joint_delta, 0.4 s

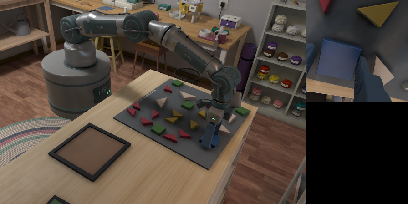R joints 12 68 40 6 73 -8, 780 -138 25, 1 10 -100, 10 99 10, 69. Torso joints 151. Base. Camera 874 -935 676, -34 75 -57, 89 45 6

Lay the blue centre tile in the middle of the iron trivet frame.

R500502496500502500487
